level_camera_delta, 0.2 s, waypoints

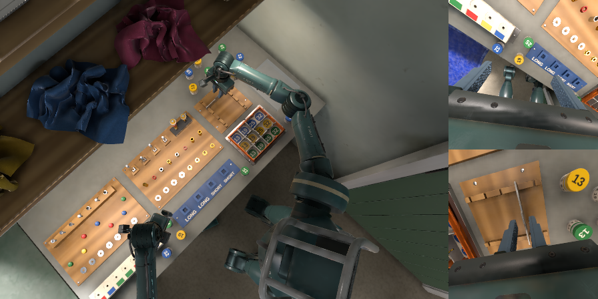R -33 1161 519, -13 98 -12, -71 -1 71, 22. L -213 1007 -47, 0 100 0, 38 0 93, 110. Base. Camera 1239, 0 97 23, 100 0 0

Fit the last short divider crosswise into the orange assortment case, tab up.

R498528497500500500500 L500500500 B500500500
